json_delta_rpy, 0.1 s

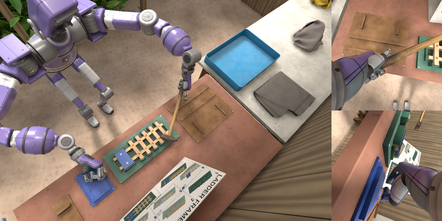R 671 -335 833, 68 -61 -41, 67 74 1, 5, tips 18 33 107, 18 61 108, 6 44 74, -10 40 66. L 637 257 880, -45 -53 -72, -71 -28 64, 0, tips 65 -96 79, 22 -39 63, 6 -41 52, -12 -41 47. Base. Camera 903 -226 1770, -23 37 -90, 75 65 8

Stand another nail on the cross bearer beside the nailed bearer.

{"right": {"position": {"x": 4.0, "y": -3.6, "z": -2.0}, "rotation": {"roll": -0.2, "pitch": 0.2, "yaw": -0.3}}}
